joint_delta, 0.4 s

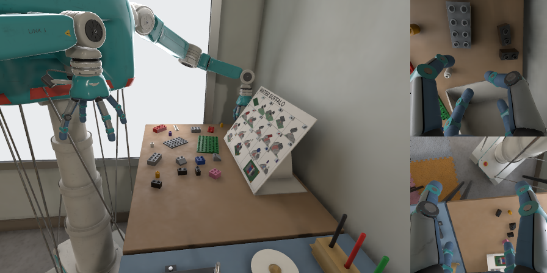R joints 74 25 -71 120 78 -95 17, 288 -32 249, 0 0 -100, 0 100 0, 126, tips 0 -73 123, 72 0 123, 0 72 123, -72 0 123. L joints -9 64 8 64 76 -75 -133, 263 705 76, 11 -10 -99, 19 98 -8, 28, tips 0 21 123, 53 0 123, 0 -20 123, -53 0 123. Torso joints 560. Base. Camera 813 -251 478, -58 70 -42, 75 66 6

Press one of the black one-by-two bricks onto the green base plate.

L581492456400527465224499t500500499i499500500m500499500r501500500 B500500500
